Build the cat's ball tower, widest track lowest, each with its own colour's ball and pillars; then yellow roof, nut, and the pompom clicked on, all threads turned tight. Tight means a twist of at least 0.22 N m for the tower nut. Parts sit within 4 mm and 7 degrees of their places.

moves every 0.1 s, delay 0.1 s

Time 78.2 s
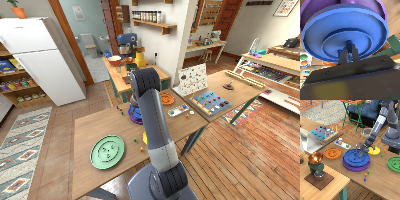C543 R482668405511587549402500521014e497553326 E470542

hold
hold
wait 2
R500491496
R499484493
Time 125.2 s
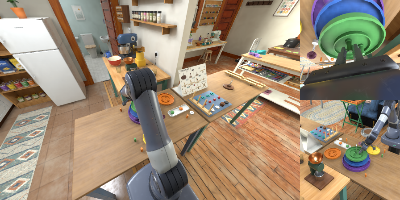C543 R482653404533587537426500567026e493551323 E470542

R495491479501497499500
R495500468500496499503
R495509457500494500500
R496515450500493500500
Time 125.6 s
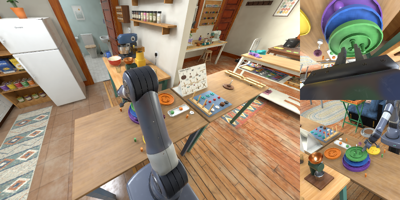C543 R479649395533586538424500565029e494547316 E470542

R496518446500492500500
R496519447500492500500
R496520446500492500500
R496520446499492500500
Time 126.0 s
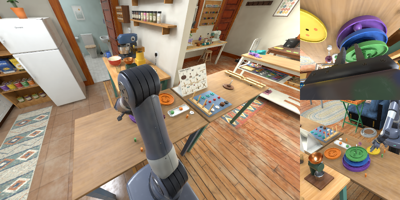C543 R477657373528586543417500555029e494542306 E470542

R496521447499492500500
R496521449499492501500
R497521453499493501500
R498521461499494500500
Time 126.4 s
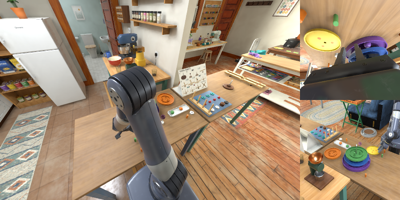C543 R474666350523586546410500544029e490540299 E470542

R499519474499496500500
R500515486499497501500
R501508495
hold
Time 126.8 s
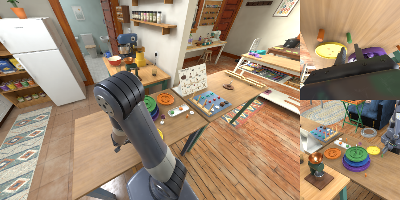C543 R474674338519586547407500538029e483543297 E470542

hold
R501499500
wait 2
R501500501
hold
